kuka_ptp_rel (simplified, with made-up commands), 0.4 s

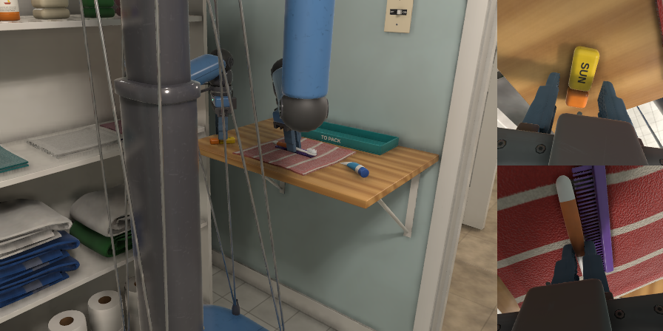R joints -44 -6 106 -10 -91 -44, 359 6 34, 23 -1 -97, 97 -4 23, 12. L joints 9 -20 120 0 -100 -45, 305 249 34, 0 0 -100, -59 -81 0, 47. Torso joints 730. Base. Camera -678 -745 447, 70 62 -35, 67 -74 1

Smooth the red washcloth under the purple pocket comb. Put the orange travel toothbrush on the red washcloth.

R: PTP_REL {A1 0.06, A2 0.06, A3 -2.19, A4 0.01, A5 1.58, A6 0.16}
R: GRIP(26.7)
L: PTP_REL {A1 -0.78, A2 0.11, A3 -3.09, A4 -0.37, A5 2.98, A6 0.40}
L: GRIP(22.0)
